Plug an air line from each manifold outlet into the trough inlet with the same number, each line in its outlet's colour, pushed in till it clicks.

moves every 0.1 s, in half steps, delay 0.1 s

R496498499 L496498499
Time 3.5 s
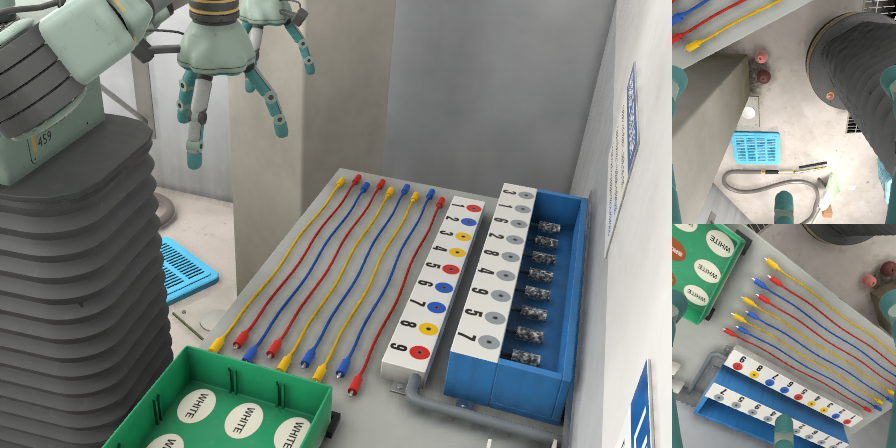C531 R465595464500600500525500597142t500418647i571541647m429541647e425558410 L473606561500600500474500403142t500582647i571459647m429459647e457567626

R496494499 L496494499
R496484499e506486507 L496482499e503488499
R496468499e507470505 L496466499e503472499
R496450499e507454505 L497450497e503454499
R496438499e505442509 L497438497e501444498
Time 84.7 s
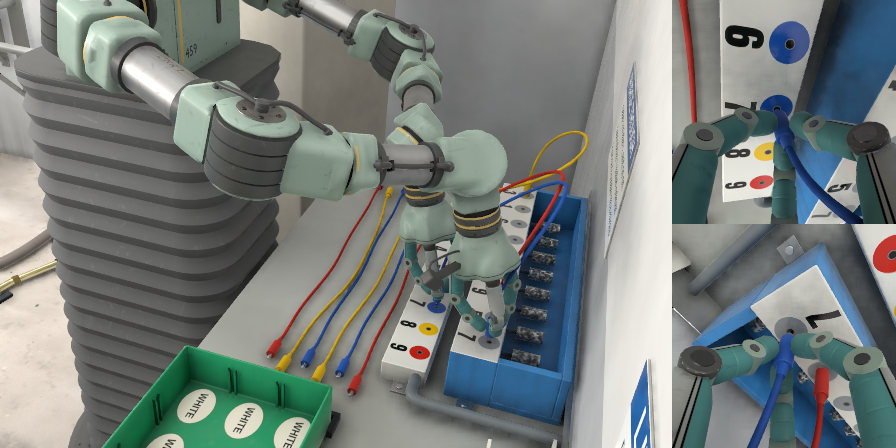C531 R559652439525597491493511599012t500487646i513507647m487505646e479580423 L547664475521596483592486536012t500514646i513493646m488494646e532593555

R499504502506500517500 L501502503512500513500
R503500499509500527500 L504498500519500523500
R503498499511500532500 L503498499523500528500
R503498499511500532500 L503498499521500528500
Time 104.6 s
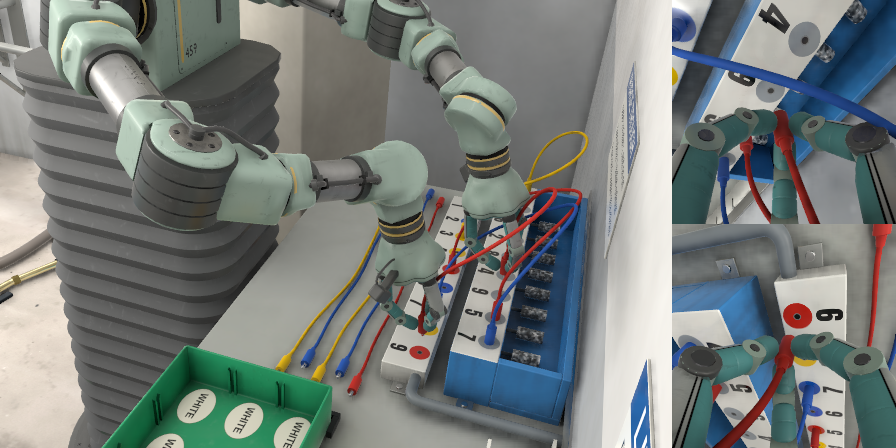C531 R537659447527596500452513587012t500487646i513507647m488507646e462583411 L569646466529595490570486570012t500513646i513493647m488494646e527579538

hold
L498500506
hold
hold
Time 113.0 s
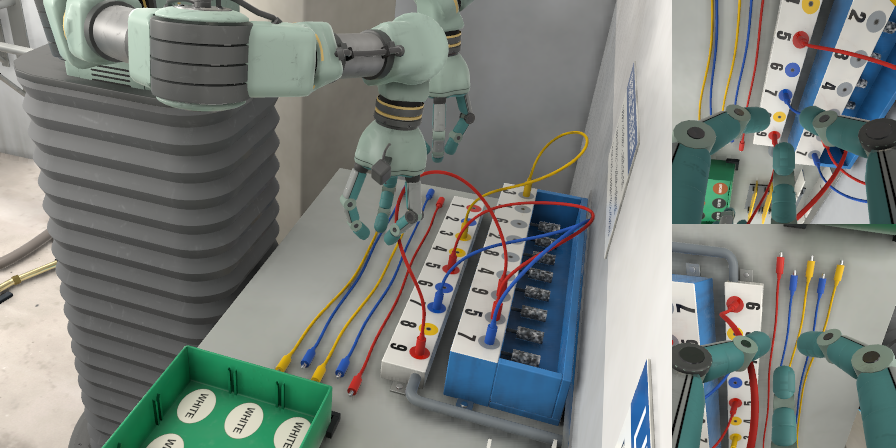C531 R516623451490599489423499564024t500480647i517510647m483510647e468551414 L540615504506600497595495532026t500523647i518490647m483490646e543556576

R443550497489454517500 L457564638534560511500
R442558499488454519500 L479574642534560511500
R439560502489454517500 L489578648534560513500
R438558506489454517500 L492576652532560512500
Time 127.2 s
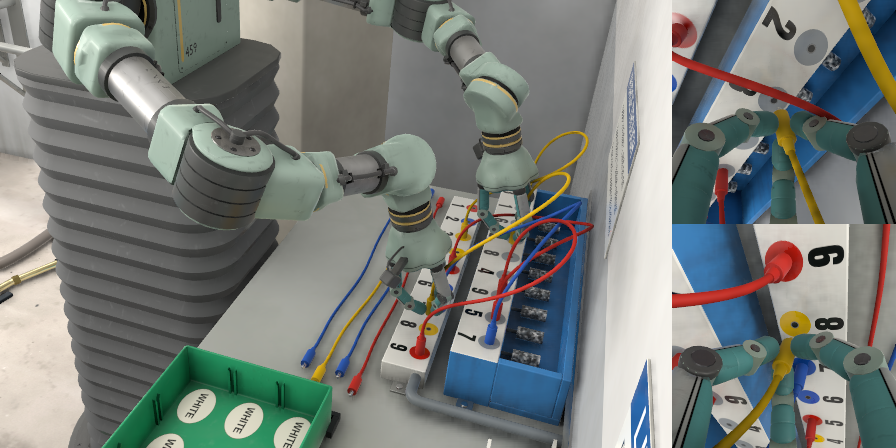C531 R542660461528596501452513587012t500487646i513507647m486506646e471586418 L579647494526596493569486571012t500514646i512493646m488493646e540577564

hold
R497504501 L497502503496500499500
R500510500 L497506503492500499500
R500520500 L497514503488500497500
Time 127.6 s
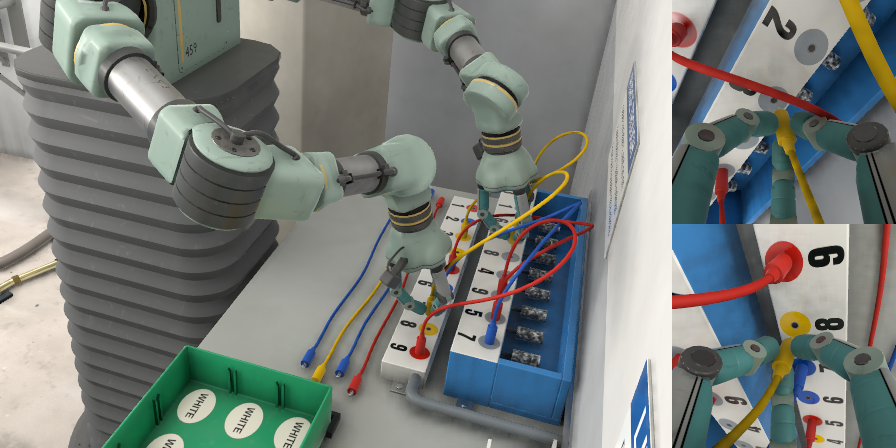C531 R542661460528596500452513587012t500487646i513507646m486506646e471587419 L579648494527596491569487571012t500514646i512493646m488493646e540578565

R500522500 L499518502490500498500
R499522502 L497522503492500499500
R499516502499500502500 L499518502497500501500
R499510504499500508500 L499510504502500507500
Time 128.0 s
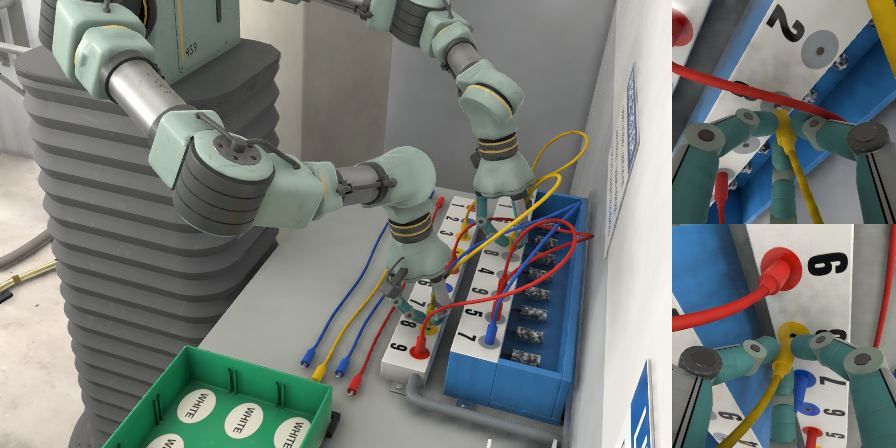C531 R542665460527596500452513587012t500487646i513507646m486506646e471589419 L579652494527595487569490572012t500514646i512493646m488493646e540581568

R499504504500500517500 L499504502506500513500
R501500503499500530500 L501500503508500523500
R503498503499500536500 L501498503511500528500
R505498504499500536500i499500500 L501498503511500528500
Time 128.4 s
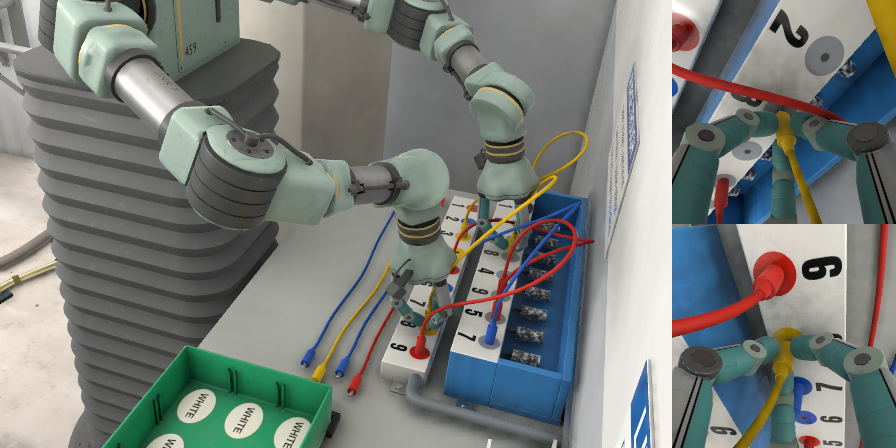C531 R542666460513599500450507587012t500487646i512507646m487506646e477587424 L579653494517598491570495571012t500514646i512493646m488493646e539581562

R503498503499500530500 L499498502509500521500
R500496504 L497498503506500513500
hold
R497496503
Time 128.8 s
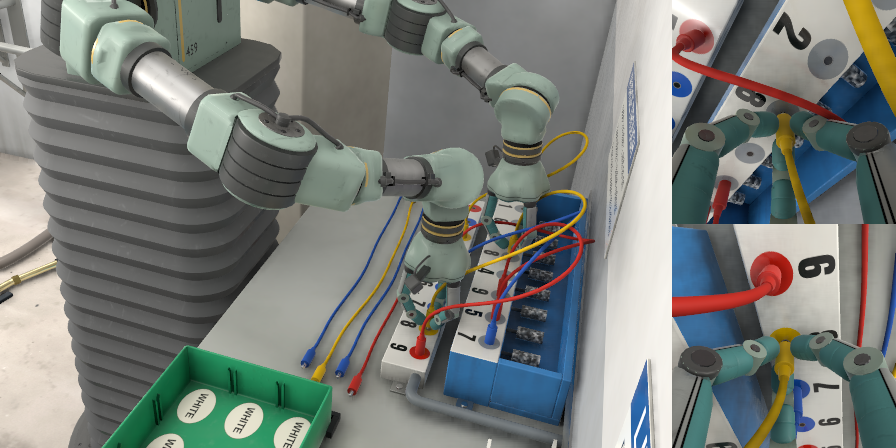C531 R542666461500600500450500587012t500487646i512507646m487506646e482585429 L579653494507600495570499571011t500514646i511493646m488493646e536580555

hold
R497496501500500500500
hold
hold
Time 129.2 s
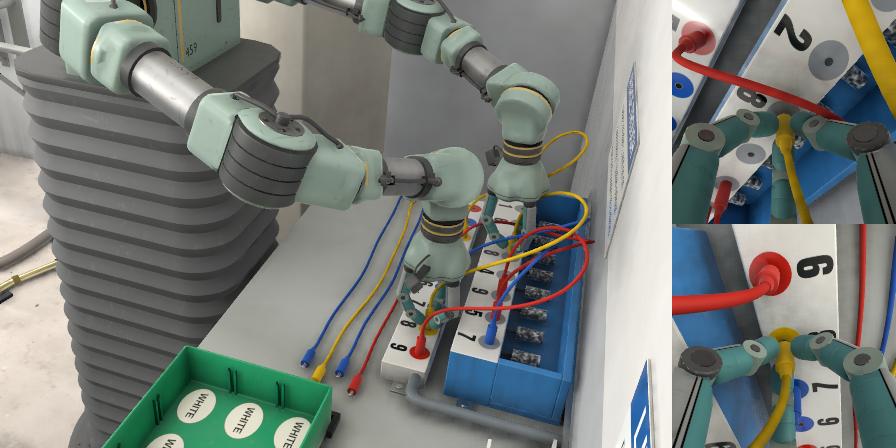C531 R542666460500600500450500587012t500487646i512507646m487506646e482585429 L579653494507600495570499571011t500514646i511493646m488493646e536580555

hold
Ri498499499
Rt500502499i497499498m503499499 Lt500497499i497502499m503502499
R499498504t500507497i491495495m508495496 Lt500492497i491505496m509506496
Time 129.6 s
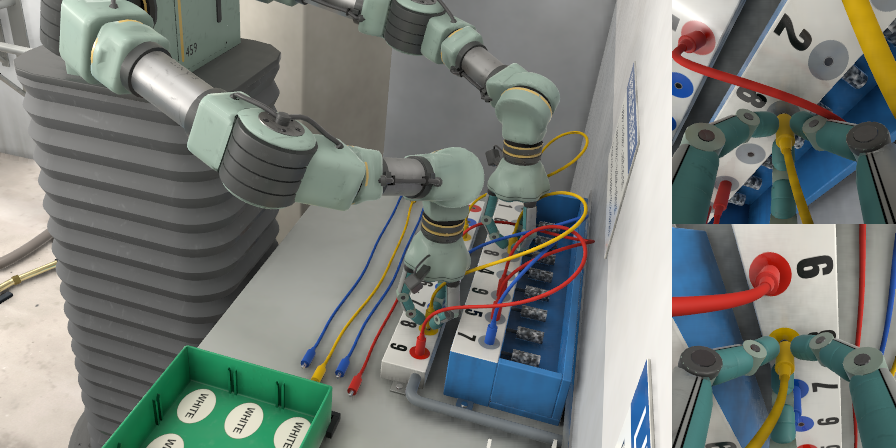C531 R542666460500600500450500587012t500487646i512507646m487506646e482585429 L579653494507600495570499571011t500514646i511494646m488493646e536580555

Rt500512494i484491490m516492490 Lt500487494i485509491m516510491
Rt500514493i481489488m520490488 Lt500484491i481511487m519512487
R497498501 Lm519512487
R497500501t500513493i482489488 L494498504
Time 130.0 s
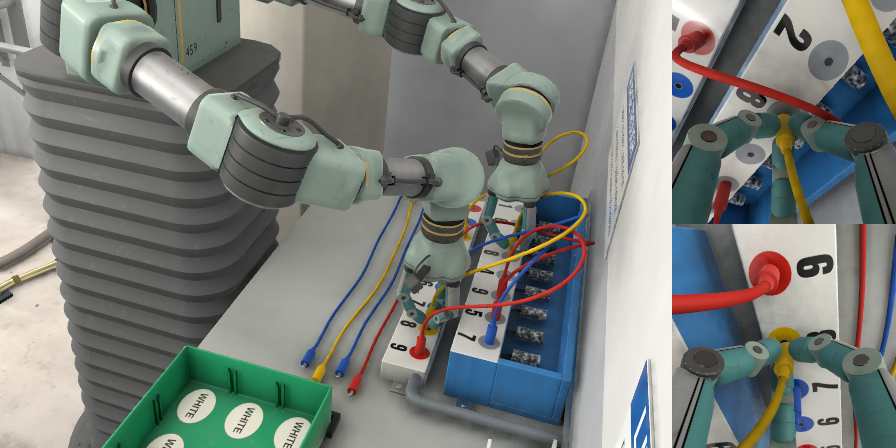C531 R542666461500600500450500587008t500489645i510507645m488505645e482585429 L579653494507600495570499571008t500512646i510494645m490493645e536580555

R497502503 L494500504t500485492
R497506503 L494506504
R497512503 L495514502t500484491i481511486m520512486
R497522503t500515491i479488486m521489486 L495522502498500499500t500482489i478513484m522514484
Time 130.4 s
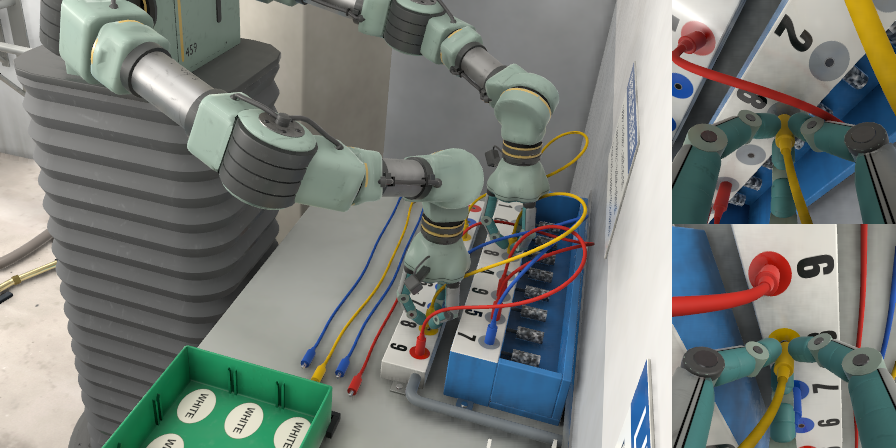C531 R542667460501600500450501587008t500489645i510506645m488505645e482586429 L579653494507600495570499571008t500512646i510494645m490494645e536580555

R495530502t500518489i477486483m524488483 L495530502t500479488i476514482m525515482
R495538502t500519488i475485481m526487481 L494538504t500479487i475515481m526515480
R495542502 L496542505500502500500
R495542502 L497544503
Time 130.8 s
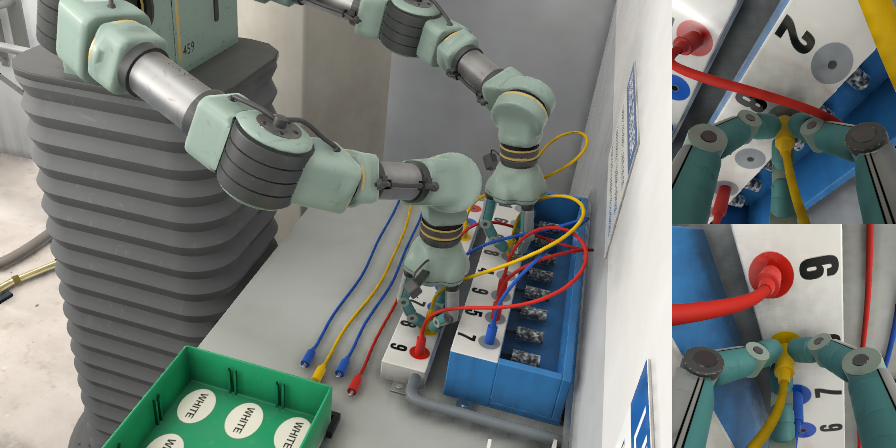C531 R542669461502600500450501587007t500490644i510506644m488504644e483588430 L579655494508599494570499571007t500512645i509494645m490493644e536582554

R495540502
R496524500 L497532503
R496514500 L496516505
R496504500 L496506505502500505500
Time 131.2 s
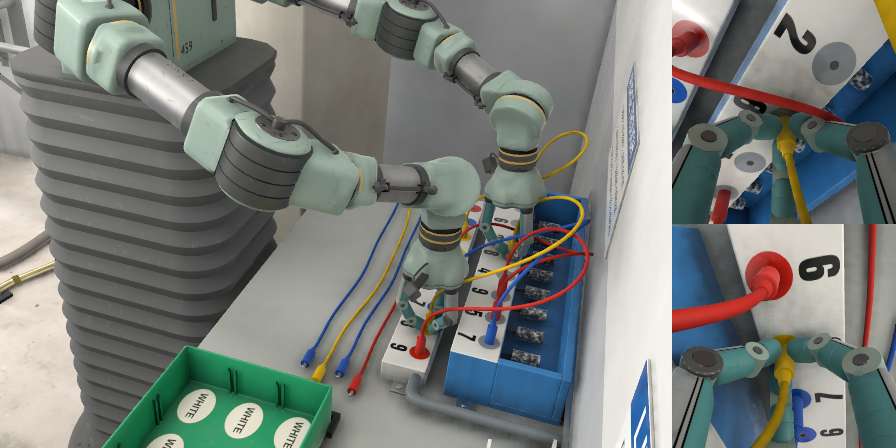C531 R542670461501600500450501587007t500489644i510505644m488504644e483588431 L579656494509599494571498571007t500513645i509495644m490494644e535583554

R496496500 L496498505
R495494502 L496496505
hold
hold
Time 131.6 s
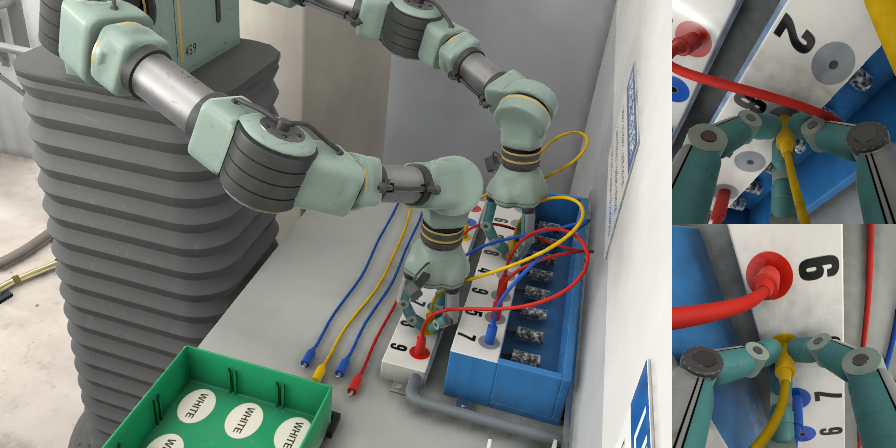C531 R542669461500600500450500587007t500489645i510506645m488504644e483587430 L579655494506600495571499571007t500512645i509495644m490494645e536582554

Rt500518490i477487483m524489484
Rt500513493i482490489m519492489
Rt500511495i486492492m516494492 Li476514482m525515481
Rt500504498i494497497m506497497 Lt500484491i482511487m520512487
Rt500500499i500500499m500500499 Lt500496497i495503496m506504496
Rt500499499i501501499m499501499 Lt500506501i506496502m495497501
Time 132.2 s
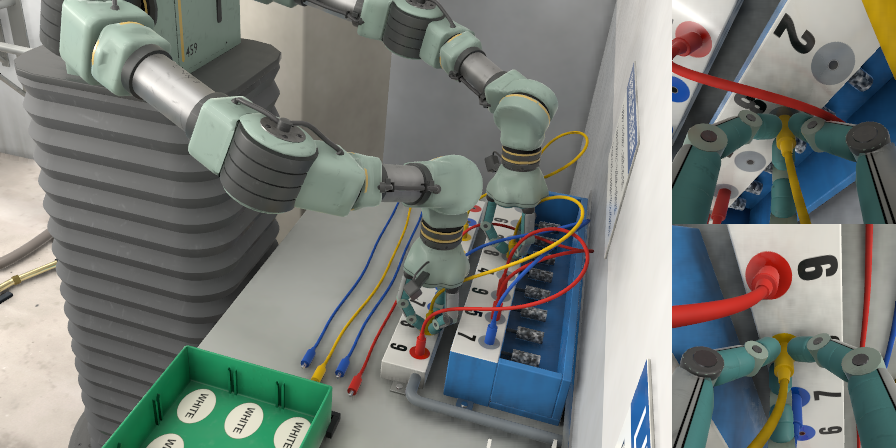C531 R542669461500600500450500587010t500488646i511506645m486504645e482587429 L579655494507600495571499571008t500513645i509495644m489494645e536582555

R497496501t500498499i503501499m498502499 Lt500507501i508495502m493496501
R497496501t500498500i502501500 Lt500507502i509495503m492496502
Rm499501500 Lt500504501i505497502m495497502
Rt500499500 Lt500501501i502499501m498499501
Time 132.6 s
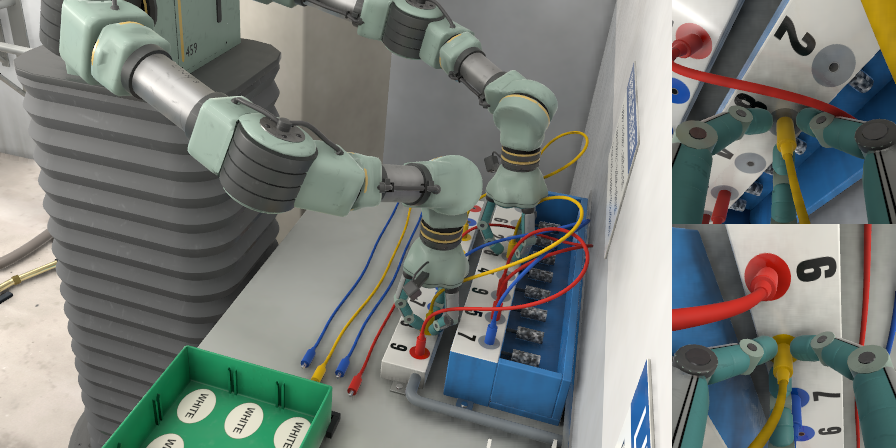C531 R542669461500600500450500587015t500485645i513507644m484506644e482587429 L579656494507600495571499571025t500521647i518490647m482490647e536582555

Lt500499500m501500500
R499496502 L495494502
R499492502 L495490502
R499474504 L497472503
R497452503t500499501i502501501m501501501 L496452505
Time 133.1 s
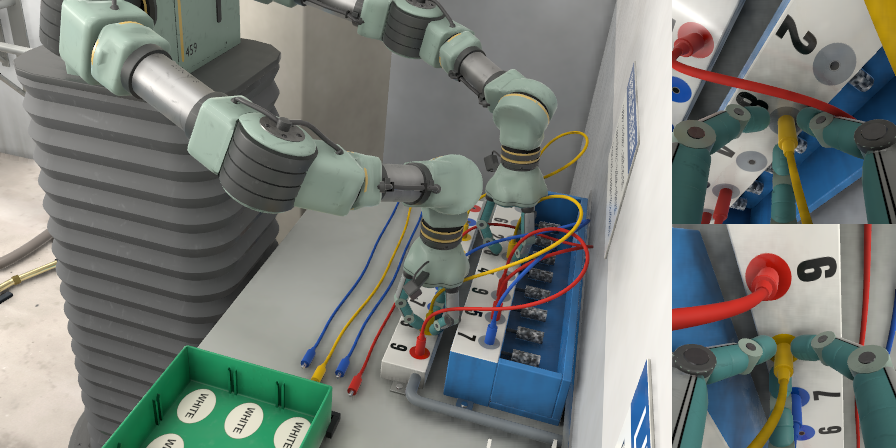C531 R542668461500600500450500587015t500485645i513507645m484506644e482586429 L579654494507600495571499571025t500520647i518490647m483490647e536581555

R497420503t500497501i503502501m500502501 L496422505
R497394503t500496501i503502501m499503501 L496400505
R497364503t500497501i503502501m499503501 L496378505
R494346504 L494366504
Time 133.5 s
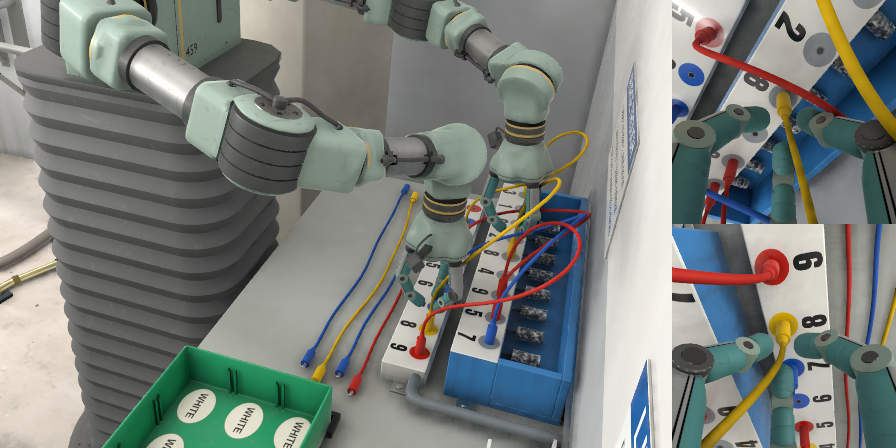C531 R542652461500600500450500587021t500481646i516509646m484509646e482577426 L579639494507600494571499571025t500520647i518490647m483490647e539572558

R490336505m499501501 L488360508
R480340507 L479364515
R457366511499496504500 L455384538504506501500
R435400513498488506500t500499500 L429412565506514502500
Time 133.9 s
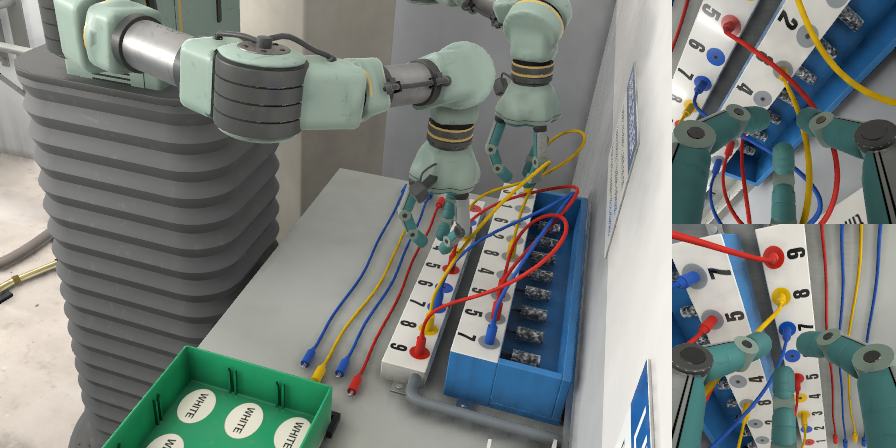C531 R539625461500600500450500586023t500481647i517510646m483510647e480560423 L576617496507600495571499570025t500520647i518490647m483490647e540557563

R425448511494476510500 L406454592513532505500
R428486508490464513500 L393490608518548509500
R435514502489456517500 L385516618522560511500
R440526500489452517500 L386528621523566511500e507500586
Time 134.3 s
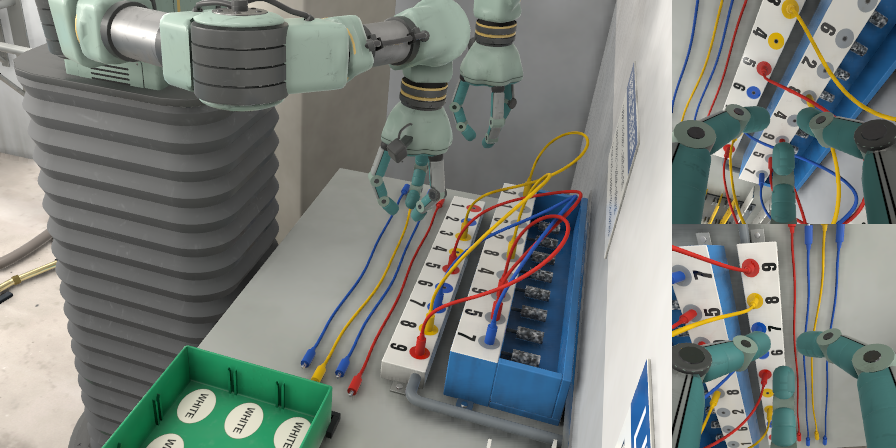C531 R526620462494600494435500576024t500480646i517510646m483510647e477554420 L559612513503600502586496551025t500520647i518490647m483490647e543550581

R439534496488450519500 L398538623525568512500
R440540494486450518500 L415548628527570513500
R437552490486448520500 L444564633529574514500
R438562489486446520500 L468580636529576514500
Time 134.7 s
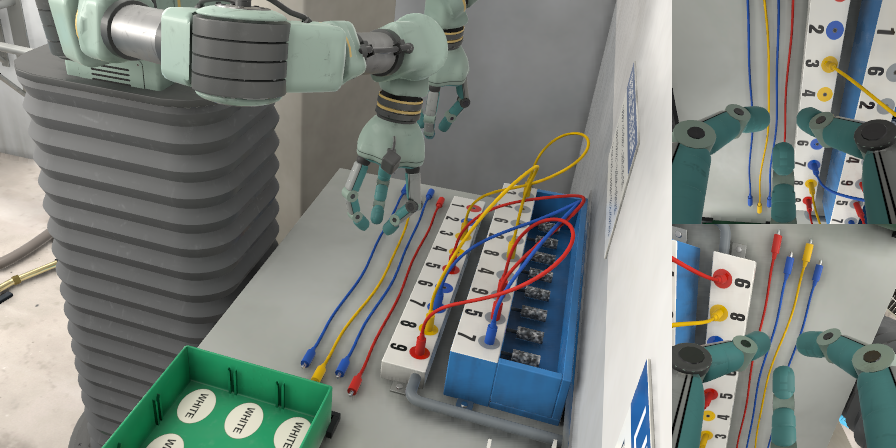C531 R516627461487598484415497553024t500480647i517510646m483510647e477553421 L544620535501599517599497512025t500520647i518490647m483490647e543550595

R437570486486444520500 L486590639529578514500
R438572484486444520500 L493594639529578514500
R438572484486444520500 L495594638529578514500
R438572484486444520500 L495594638527576513500
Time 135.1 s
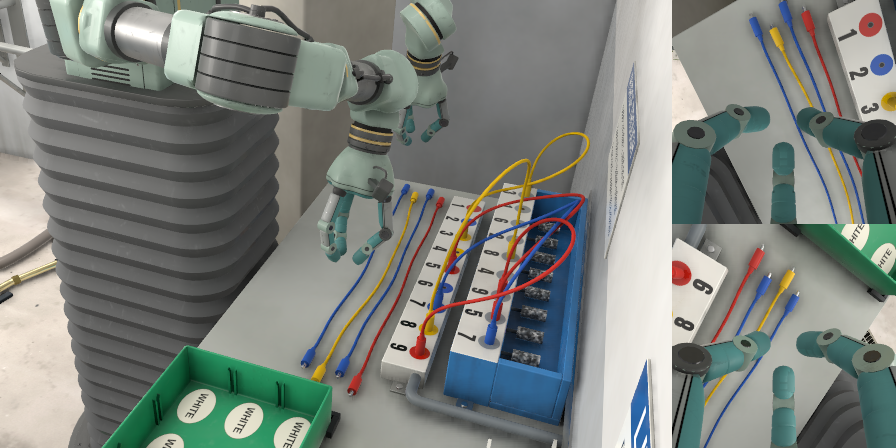C531 R506640458482594470403489523024t500480647i517510646m483510647e479557422 L543636559505595532594507466025t500520647i518490647m483490647e543554605

R438572484486444520500 L493592637527576513500
R440574483486448518500 L491592632526572510500
R446580483490458513500 L489596610520556508500
R455588484494472510500 L489596582513538505500
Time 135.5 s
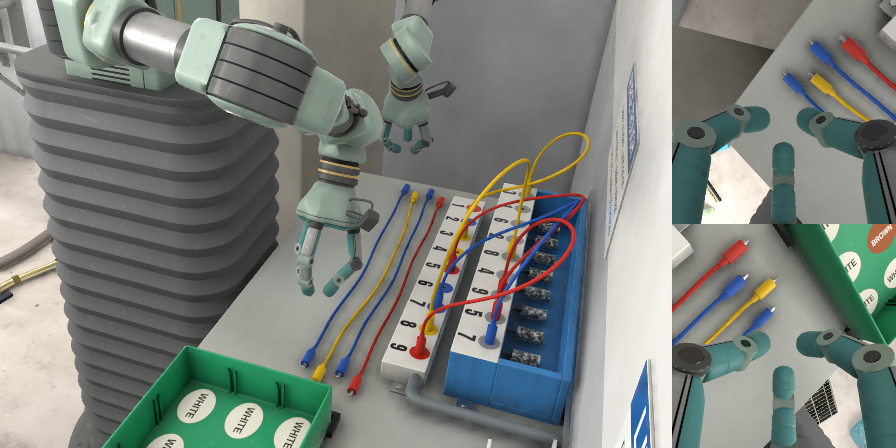C531 R496653455484589458402479493024t500480647i517510646m483510647e482562425 L542652582515589542571520433025t500520647i518490647m483490647e541559614

R465582484 L491586550507518503500
R477566487 L491568529504508501500
R486540492 L492540514
R491518496
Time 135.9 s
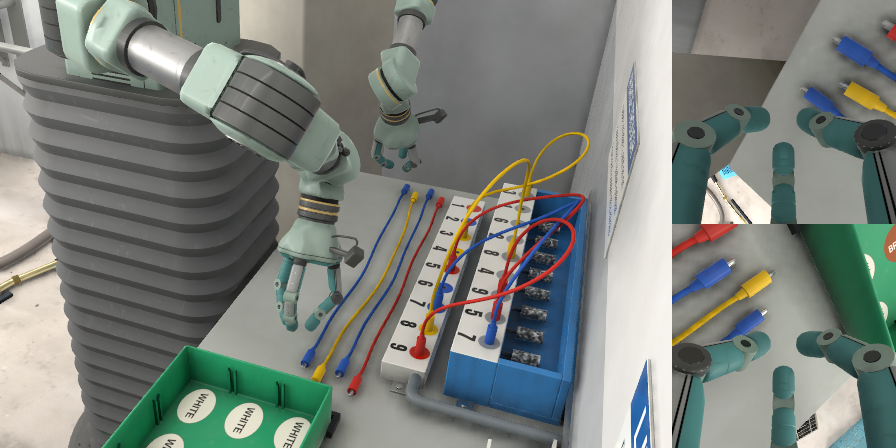C531 R491665452484588456404476488024t500480647i517510646m483510647e482571425 L541665589517588544565524428025t500520647i518490647m483490647e541567615

hold
L497498501
hold
hold
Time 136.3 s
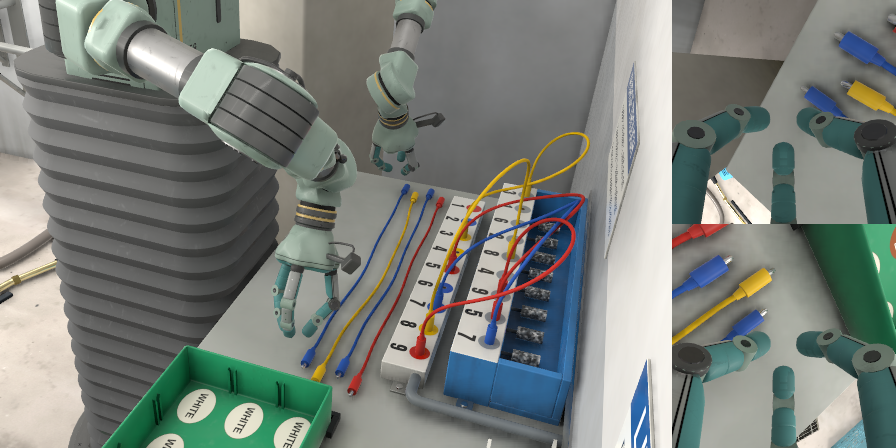C531 R491666452484588456404476488024t500480647i517510646m483510647e482572425 L541666589517588544565524428025t500520647i518490647m483490647e541568615

hold
L499498497
L498498495
hold
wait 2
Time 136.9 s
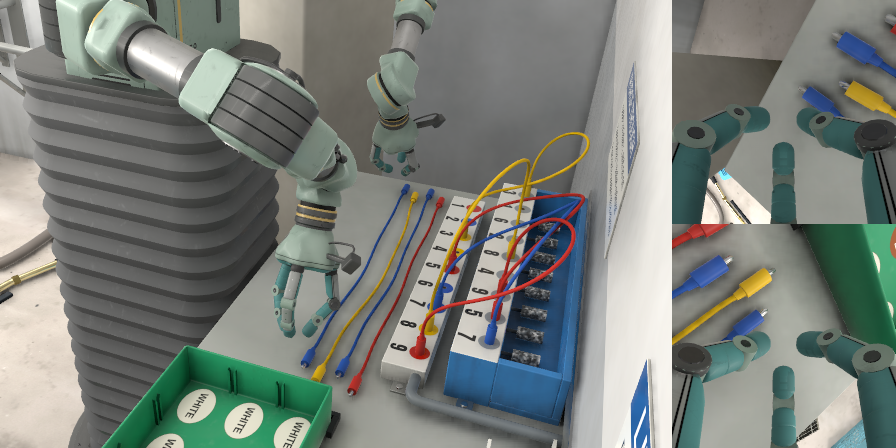C531 R491666452484588456404476488024t500480647i517510646m483510647e482572425 L541666589517588544565524428025t500520647i518490647m483490647e541568615

R505508498499498497500 L504506500498500495500
R512520496498498495500 L512518498497498490500
R519536495497496490500 L520532499495496485500
R522546494498496488500e511528517 L524542499494496483500
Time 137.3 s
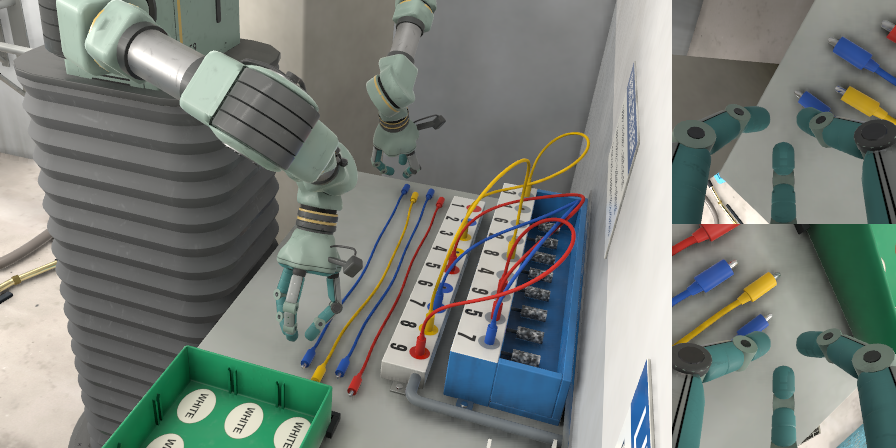C531 R493669452486588455403478487024t500480647i517510646m483510647e483574426 L543669588520588543567520428025t500520647i518490647m483490647e541570614

R519544495497498490500e508530514 L518540498493498484500
R510536495e508524514 L512534498
R502522501494500500500e511522517 L499522497502498494500
R497514503490502503500 L490514498512494498500
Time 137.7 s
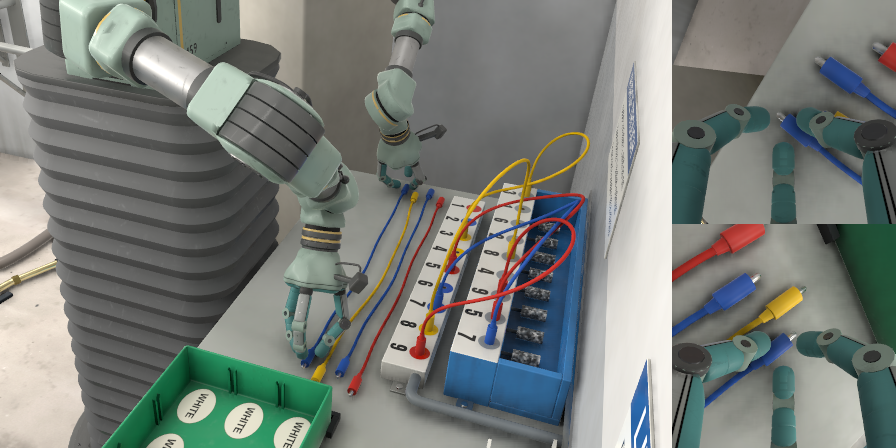C531 R496676451490588453403482487024t500480647i517510646m483510647e484578428 L546676588526588541569513429025t500520647i518490647m483490647e541575614

R493508506486504508500 L481506499518490498500
R493504508482506512500 L477504499523486501500
R491502507480508514500 L474502501527484502500
R488502508477508515500m498501501 L474500501529484503500
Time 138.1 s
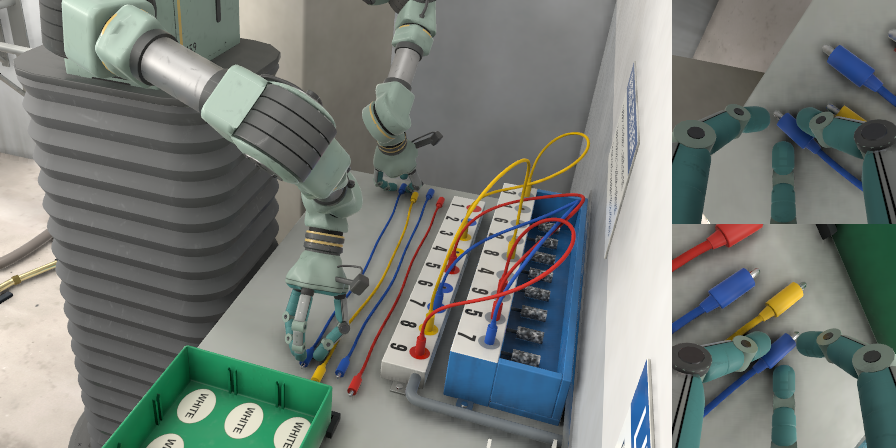C531 R495677452484582445403475492023t500480646i517510646m484509646e489580435 L543677588522582553574522436023t500520647i518490647m484490646e542578604

R486502509477508515500 L474500501529484503500m498500501
R486502509477508515500 L472502500527484502500t500501500
R488502508477506515500m498501501 L472502500527484502500
R489504506477506515500t500499501m497501501 L474502501526484504500
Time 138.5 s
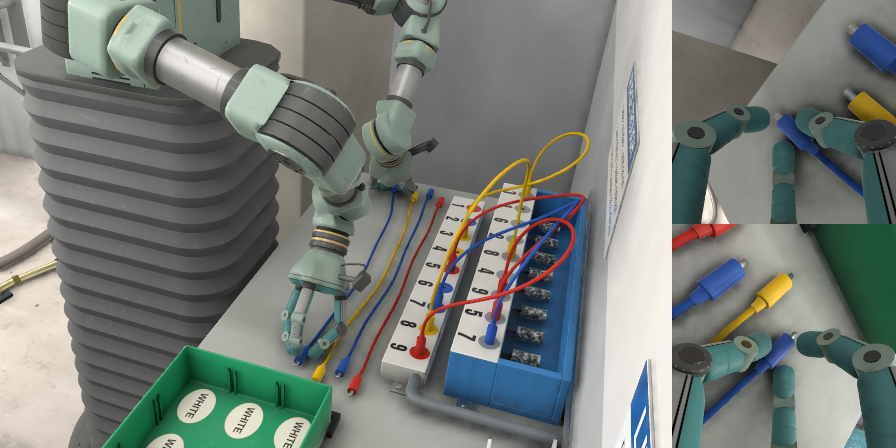C531 R493677453475572435406467500023t500481646i517510646m484510646e494583445 L538677589516572568579532448023t500519646i518490647m484490646e543582594

R491504505480506514500 L483504500525488503500m498500500
R495504502482504512500 L490504498522492500500
R497502501486502509500m497501501 L494502493518496498500t500503501
R499502502487500506500t500497502 L495502490513498499500
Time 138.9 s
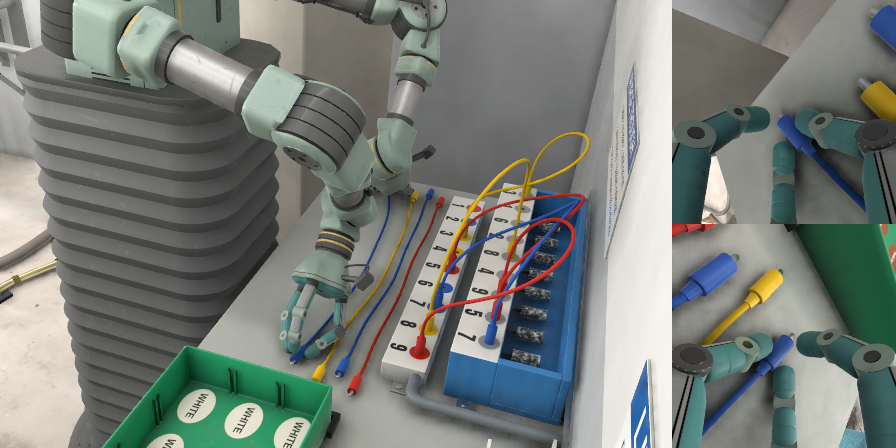C531 R493677454468562428408461507022t500482646i517510646m484510646e497586453 L537677588511562578582538457023t500519646i518490647m484490646e542585585

R497502501492500503500m497501501 L495502490508500501500m498500501
R496502499495500502500t500502501i497499500m502498500 L497502490t500499501i495503500m501502501
R496502499t500504500m503497500 L498502495502502501500t500497501m503502501
Ri496498500m504497500 Lt500497501i495503499m503503500
